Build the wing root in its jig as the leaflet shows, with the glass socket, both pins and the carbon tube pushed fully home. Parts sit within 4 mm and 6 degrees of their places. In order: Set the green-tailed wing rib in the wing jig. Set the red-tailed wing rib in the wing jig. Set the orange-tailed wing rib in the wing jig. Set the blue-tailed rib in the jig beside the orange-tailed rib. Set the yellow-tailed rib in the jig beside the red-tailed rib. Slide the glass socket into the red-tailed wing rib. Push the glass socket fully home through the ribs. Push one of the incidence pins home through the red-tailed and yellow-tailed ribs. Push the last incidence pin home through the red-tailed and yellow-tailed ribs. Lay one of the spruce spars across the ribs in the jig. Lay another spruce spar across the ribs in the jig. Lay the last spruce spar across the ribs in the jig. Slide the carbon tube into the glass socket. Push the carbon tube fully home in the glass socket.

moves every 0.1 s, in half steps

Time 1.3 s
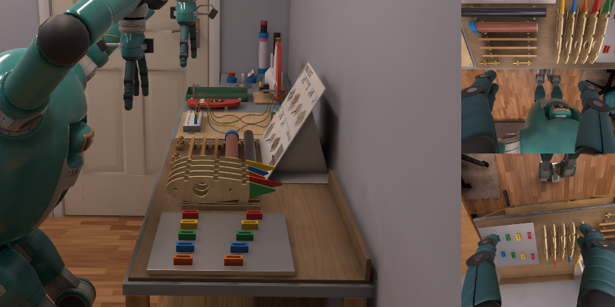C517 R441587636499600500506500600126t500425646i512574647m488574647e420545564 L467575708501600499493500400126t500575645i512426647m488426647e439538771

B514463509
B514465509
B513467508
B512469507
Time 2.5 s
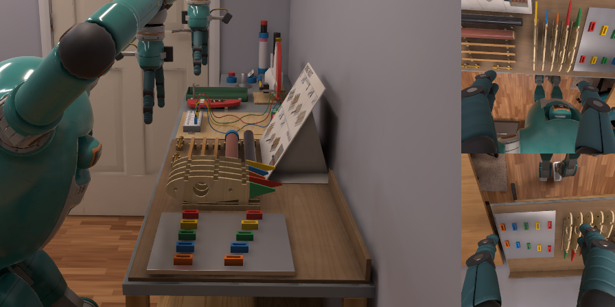C517 R454587607499600500501500600126t500425646i512574647m488574647e435545536 L476575681501600500499500400126t500575645i512426647m488426647e444538744

hold
hold
hold
R505504503t500506500i500494500m500494500 L502506508500494500500t500494500i500506500m500506500
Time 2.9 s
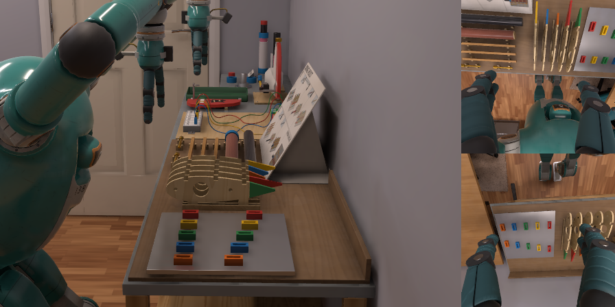C517 R454587608499600500501500600126t500425646i512574647m488574647e435545537 L476575681501600500499500400126t500575645i512426647m488426647e444538744

R510506507t500512500i500488500m500488500 L506512519500488500500t500488500i500512500m500512500
R514510512502500501500t500511500i500489500m500489500 L510516528500484500500t500488500i500512500m500512500
R516512516t500509499i500490499m500490499 L510520535500480500500t500490500i500511500m500511500
R518514517503500499500t500507500i500489500m500489500 L512526541500474500500t500493500i500511500m500511500
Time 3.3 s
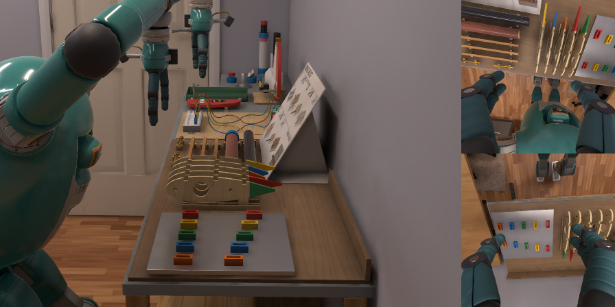C517 R457589610499600501501500600106t500438646i512560647m488560647e438545538 L478578687501600500510500401105t500562646i512440647m488440647e443540748

R522516519t500506500i500489500m500489500 L514530546500470500500t500495500i500511500m500511500
R527518521503500499500t500506500i500488500m500488500 L515530547498470499500t500495500i500511500m500511500
R529520522t500507500i500489500m500489500 L515530547499472497500t500494500i500511500m500511500
R530522525503500499500t500507500i500489500m500489500 L515530547501472498500t500492500i500511500m500511500
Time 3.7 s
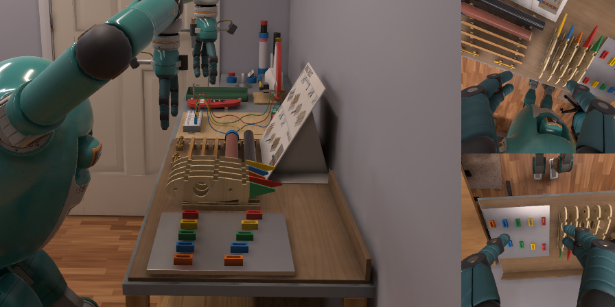C517 R462593615499600502501498600084t500446646i512547647m488547647e442547542 L481585697501600499532499405085t500555646i512453647m488453647e439544756

R531524526504500500500t500508500i500488500m500488500 L514528546500470500500t500491500i500511500m500511500e480514528
R531524526t500509500i500488500m500488500 L514530546500470500500t500491500i500512500m500512500e481512526
R531522526503500499500t500509500i500488500m500488500 L515530547500470500500t500491500i500511500m500511500
R531522526503500499500t500509500i500488500m500488500 L514530549500470500500t500492500i500505500m500505500
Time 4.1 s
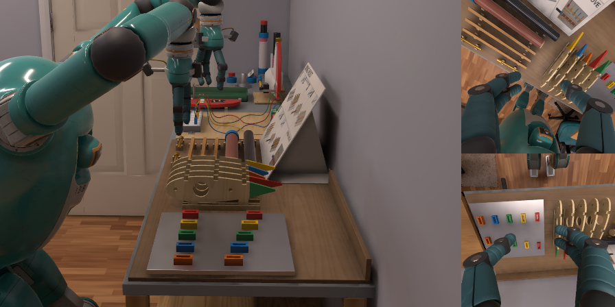C517 R469598620499600504501496600060t500456646i512533647m488533647e447548546 L484591707501600499553498415061t500544646i512466647m488466647e436548762

R531524526504500500500t500510500i500488500m500488500 L514530549500472500500t500492500i500505500m500505500
R531524526t500512500i500487500m500487500 L514530546501470498500t500489500
R531524526503500499500t500512500i500494500m500494500e518506521 L514528546501470498500t500493499i500508499m500508499
R531524526503500499500t500513500i500494500m500494500e517504523 L515528547498470499500t500497500i500501500m500501500
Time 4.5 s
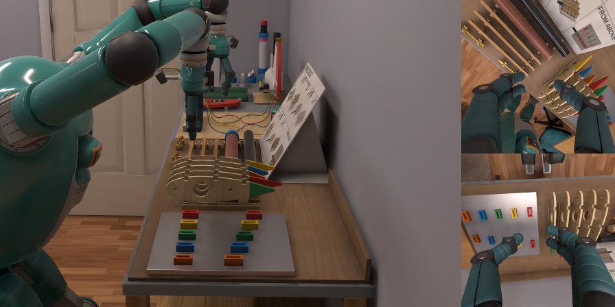C517 R476603626499600507501493600034t500469646i512519647m488519647e452550551 L487598717502600500570498429044t500533646i512472647m488472647e432552767

R531522526504500500500t500513500i500496500m500496500 L515530547498470499500t500497500i500499500m500499500
R531522526504500500500t500504499i500496499m500496499 L515530547500472500500
R531522526t500512495i500488496m500488496 L515530547500472500500
R530520525503500499500t500503499i500498499m500498499 L514530546501470498500
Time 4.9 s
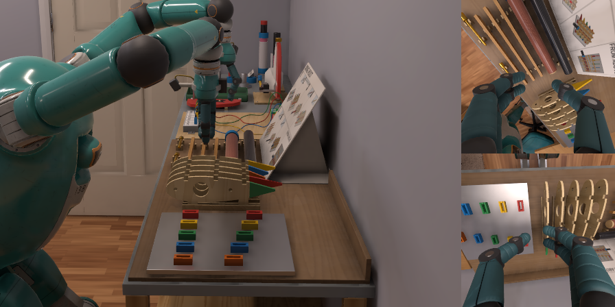C517 R483608632498600509501491600016t500480645i512514646m488514646e457553556 L490605728502600499584498446042t500531646i512471647m488471647e429556771

R526520523503500499500t500511497i500493498m500493498 L513530548501470498500
R524518520505500498500t500498502i500505502m500505502 L514530546500472500500
R521518516505500498500t500501500i500501500m500501500 L515530547500470500500
R517516514504500500500t500497502i500505501m500505501 L515528544500470500500
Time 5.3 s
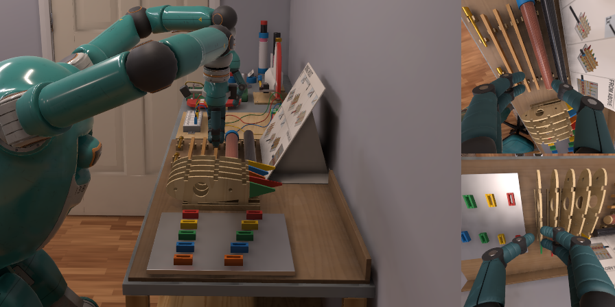C517 R488613637499599512501488599010t500485644i512512646m488512646e460556559 L493611738503600500594497467042t500530646i512471647m488471647e427559774

R516516513i500503501m500503501 L512524541498472499500
R513516509 L509518530499472497500e491500504
R511518508 L507512517501470498500
R510518507 L505510512500472500500
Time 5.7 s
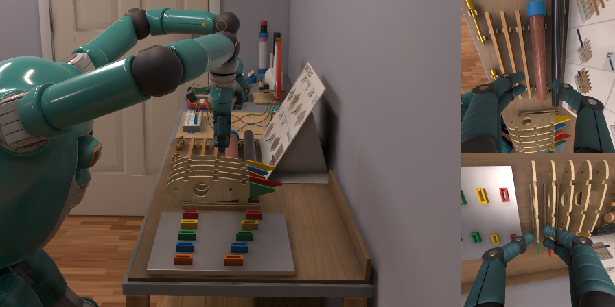C517 R491616639498599513501487599014t500484645i512515647m488515647e462558562 L495615745504600500599496488042t500530646i512471647m488471647e426560775

R510520507 L505516516500476500500
R508522507 L507526524
R506522506e503502506 L509536530500496500500
R504522505 L508544527
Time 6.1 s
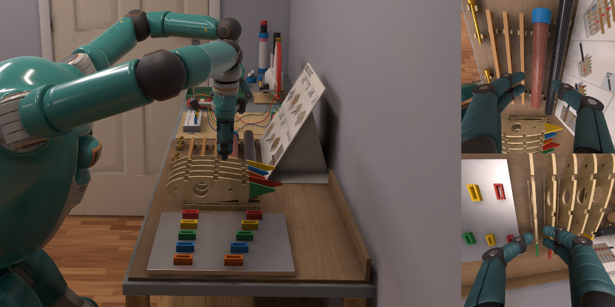C517 R493621641498599513501487599014t500484645i512515647m488515647e463560563 L497621750503600500600497499042t500530646i512471647m488471647e425562775

R504522505 L506548522
R504524502 L505552516
R502520501 L504550509
R500516500 L501542503
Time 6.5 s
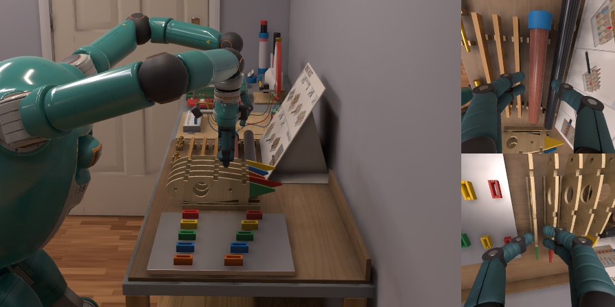C517 R493626641499599513501487599014t500484645i512515647m488515647e464562564 L498632754503600500600497500042t500530646i512471647m488471647e426564776

R500512500 L500530500
R500508500 L500516500
hold
hold
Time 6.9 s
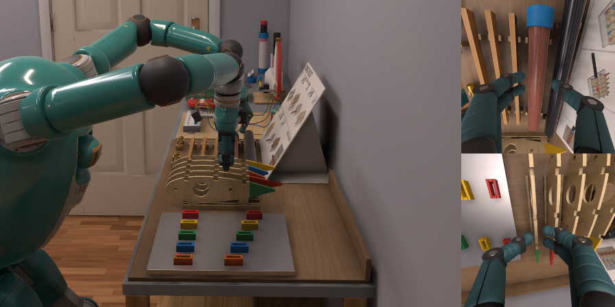C517 R493628641499599513501487599014t500484645i512515647m488515647e465563564 L498636754503600500600497499042t500530646i512471647m488471647e426565776

hold
R497514501
R495530502499500497500
R496536503
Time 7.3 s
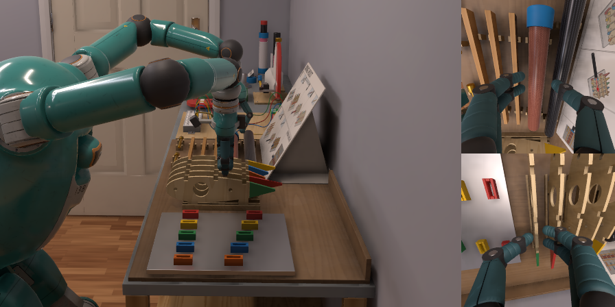C517 R493632642500599513500487599014t500484645i512515647m488515647e465564564 L498636754503600500600497499042t500530646i512471647m488471647e426565776

R499532502
R500528500
R500524500
R500514500
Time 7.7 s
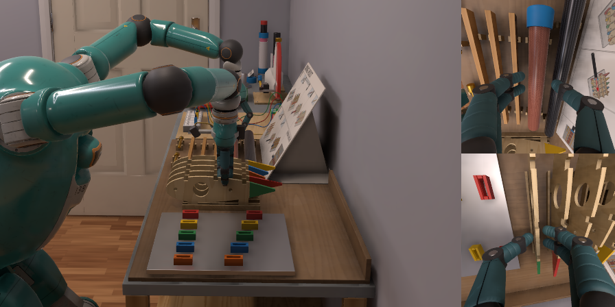C517 R493638642500599513500487599014t500484645i512515647m488515647e466567564 L498636754503600500600497499042t500530646i512471647m488471647e426565776

hold
hold
Rt500504500i500496500m500496500
Ri500495500m500495500
Rt500504500i500495500m500495500
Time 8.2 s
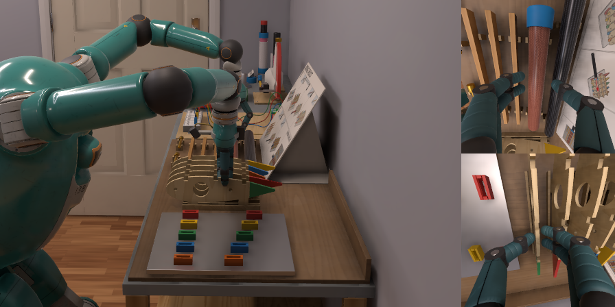C517 R493638642500599513500487599008t500487645i512512647m488512647e466568564 L498636754503600500600497499042t500530646i512471647m488471647e426565776

Rt500504500i500495500m500495500
Rt500504500i500495500m500495500
Rt500499500i500495500m500495500
Rt500506498i500495498m500495498
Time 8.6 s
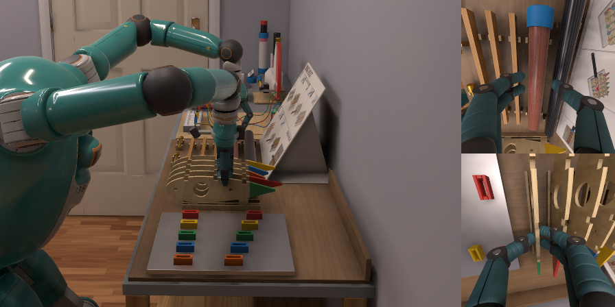C517 R493638642500599513500487599004t500487646i512508647m488508647e466568564 L498636754503600500600497499042t500530646i512471647m488471647e426565776

Rt500518491i500487493m500487493
Rt500529483i500481489m500481489
Rt500530481i500479488m500479488
R500496500i500478488m500478488
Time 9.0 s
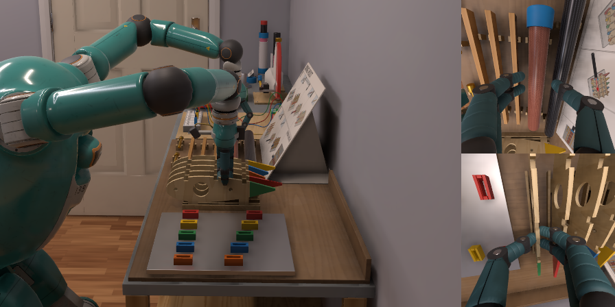C517 R493638642500599513500487599000t500491645i512507646m488507646e466568564 L498636754503600500600497499042t500530646i512471647m488471647e426565776

R500480500
R500460496e493476501
R500446479e484468484
R499442461499500502500
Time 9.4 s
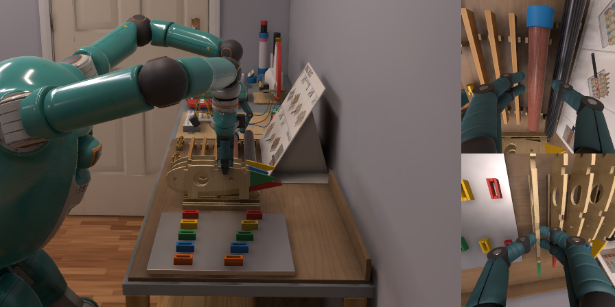C517 R493630640500599513500487599000t500491644i512507646m488507646e464563562 L498636754503600500600497499042t500530646i512471647m488471647e426565776

R497460430
R499486406499500502500
R498500394e456504422
R498500394499500502500e451502426
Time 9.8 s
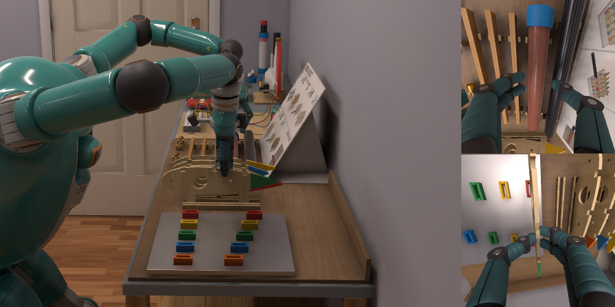C517 R493625618499599512501488599000t500491644i512507646m488507646e456562548 L498636754503600500600497499042t500530646i512471647m488471647e426565776

R497500396498500504500e450504432
R498502399
R500502404
R500502416497500501500
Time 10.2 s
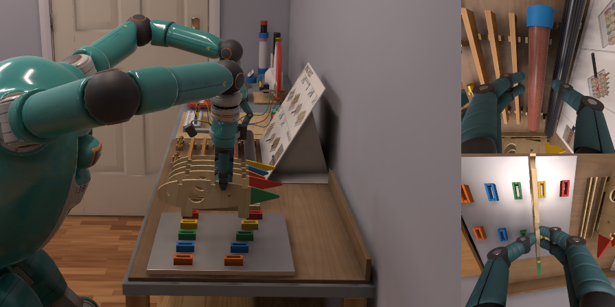C517 R492625599497599512501488599000t500491644i512507646m488507646e445564534 L498636754503600500600497499042t500530646i512471647m488471647e426565776

R499512443
R500522470
R501518489
hold
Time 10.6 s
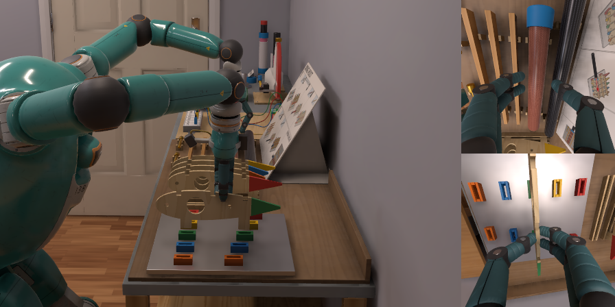C517 R492629591497599511501489599000t500491644i512507646m488507646e441566530 L498636754503600500600497499042t500530646i512471647m488471647e426565776

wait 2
R500502500
R500508500501500498500
R501510503
R501510503501500498500
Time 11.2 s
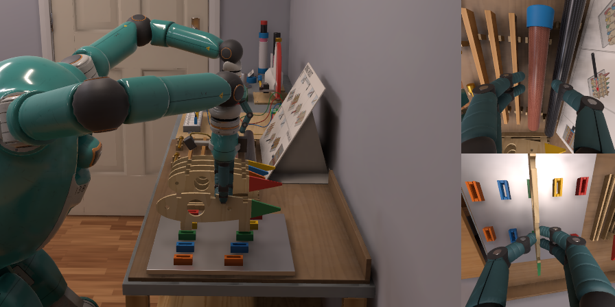C517 R492630591498599512501488599000t500491644i512507646m488507646e441567529 L498636754503600500600497499042t500530646i512471647m488471647e426565776

R502512501501500498500
R500512500
R500510500
R500510500
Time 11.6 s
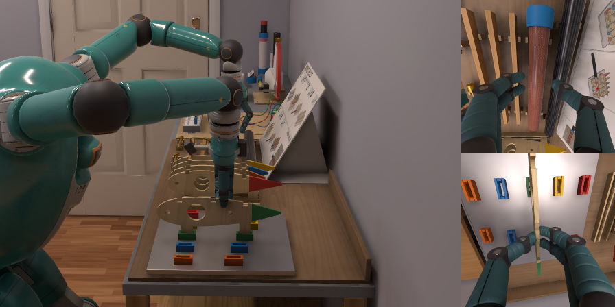C517 R493632591499599512501488599000t500491644i512507646m488507646e441568529 L498636754503600500600497499042t500530646i512471647m488471647e426565776

R500512500
R500512500
R500510500
Re499494502
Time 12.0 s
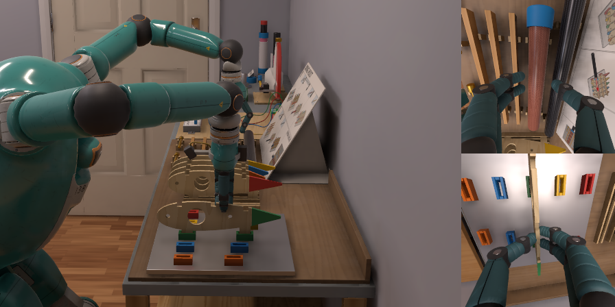C517 R493635591499599512501488599000t500491644i512507646m488507646e442569529 L498636754503600500600497499042t500530646i512471647m488471647e426565776

hold
hold
hold
Rt500519490i500485492m500485492
Rt500505498i500496498m500496498
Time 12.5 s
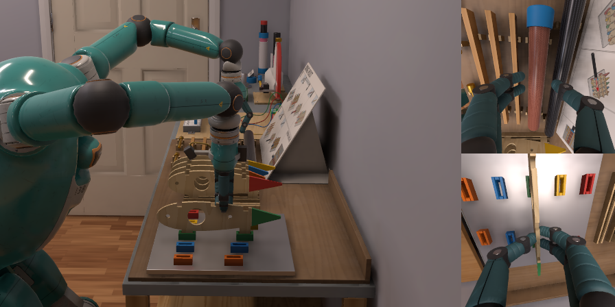C517 R493635591499599512501488599000t500491644i512507646m488507646e442568529 L498636754503600500600497499042t500530646i512471647m488471647e426566776

Rt500499500i500501500m500501500
Rt500498500i500502500m500502500
Rt500497500i500503500m500503500
Rt500495500i500506500m500506500
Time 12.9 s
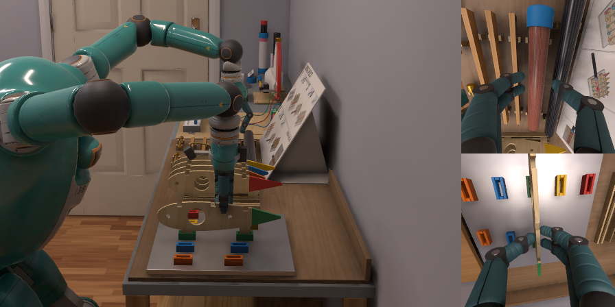C517 R493635591499599512501488599007t500487645i512511646m488511646e442568529 L498636754503600500600497499042t500530646i512471647m488471647e426566776

Rt500494500
Rt500497500
R500494500
R500476500
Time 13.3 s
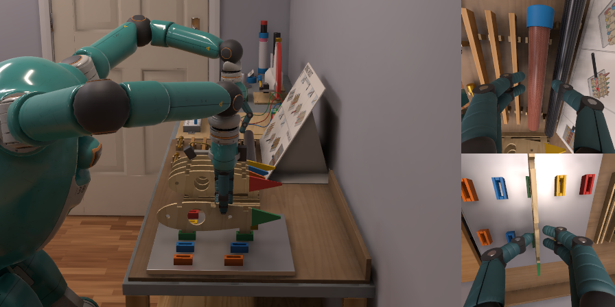C517 R492634591499599512501488599015t500483645i512515647m488515647e442568529 L498636754503600500600497499042t500530646i512471647m488471647e426566776

R502462505t500500501
R501462523
R501470548
R500484575
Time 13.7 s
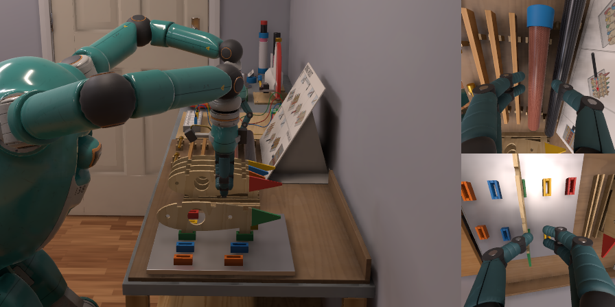C517 R493627598499599512501488599015t500483646i512515647m488515647e444565532 L498636754503600500600497499042t500530646i512471647m488471647e426566776

R501496591e548490551
R502500601e553490563
R503500604503500499500e550488568
R501502603
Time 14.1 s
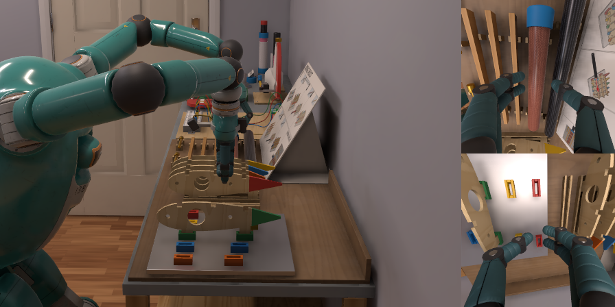C517 R493627620499599512501488599015t500483646i512515647m488515647e455563545 L498636754503600500600497499042t500530646i512471647m488471647e426565776

R501498603
R502500601
R503500599e535496583
R501500594e527492581
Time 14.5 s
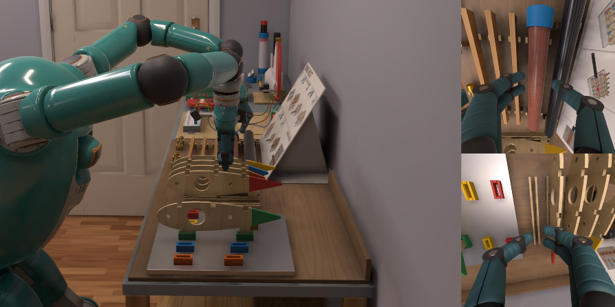C517 R493627642499599512501488599015t500483646i512515647m488515647e464562563 L498636754503600500600497499042t500530646i512471647m488471647e426565776

R500504580
R500514550
R500522525
R501514507
